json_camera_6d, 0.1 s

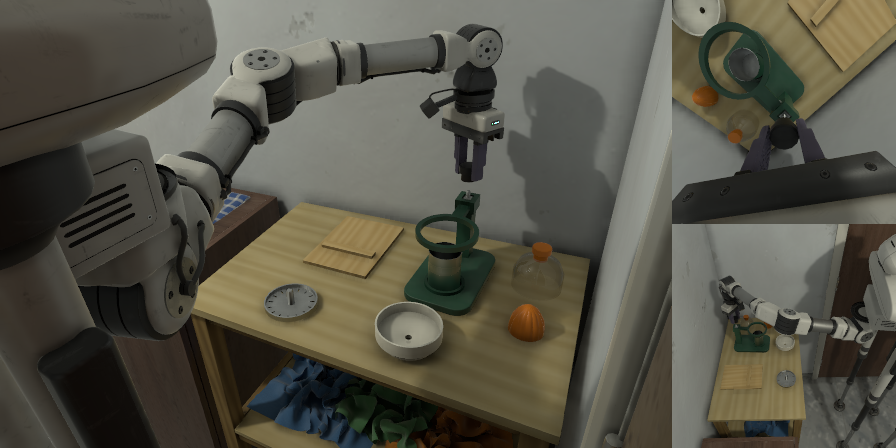R 251 -102 918, 8 86 50, -47 -41 78, 34. Base. Camera 593, -7 -86 -50
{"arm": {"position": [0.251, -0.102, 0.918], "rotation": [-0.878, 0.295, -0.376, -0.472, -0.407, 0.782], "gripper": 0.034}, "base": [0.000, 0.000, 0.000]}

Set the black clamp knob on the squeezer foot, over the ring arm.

{"arm": {"position": [0.252, -0.098, 0.922], "rotation": [-0.875, 0.300, -0.379, -0.477, -0.407, 0.779], "gripper": 0.024}, "base": [0.000, 0.000, 0.000]}
